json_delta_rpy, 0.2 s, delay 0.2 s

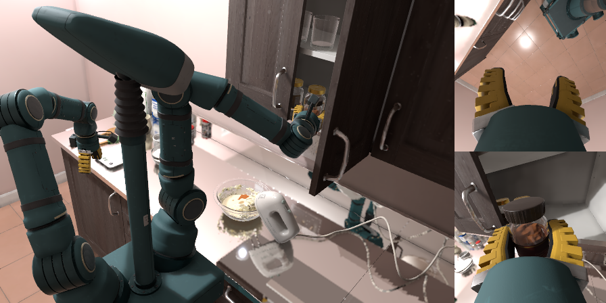R -110 -544 559, 34 -94 0, -94 -34 0, 51. L 450 -100 304, 1 0 -100, -62 78 0, 69. Camera -618 387 1020, 58 -64 -51, -72 -69 5

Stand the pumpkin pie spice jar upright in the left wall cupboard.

{"right": {"position": {"x": -10.7, "y": -30.0, "z": 2.3}, "rotation": {"roll": 0.0, "pitch": 0.0, "yaw": -4.0}, "grip": 0.47}, "left": {"grip": 0.78}}
